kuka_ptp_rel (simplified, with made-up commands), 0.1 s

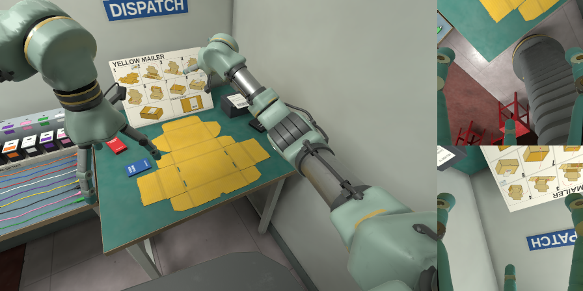R joints 70 15 -37 61 36 -73 7, 839 -215 1112, 88 -6 -47, 39 66 64, 142, tips 0 -82 147, 71 41 147, -71 41 147. L joints 111 27 -96 107 -105 107 -45, 444 90 1100, 0 0 -100, 0 -100 0, 142, tips 0 82 147, 71 -41 147, -71 -41 147. Torso joints 392. Base. Head -18 44. Camera 106 -25 1430, 68 -22 -70, -31 -95 0

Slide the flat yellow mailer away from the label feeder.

R: PTP_REL {A1 -1.05, A2 0.96, A3 2.60, A4 -1.07, A5 3.32, A6 -4.04, A7 2.27}
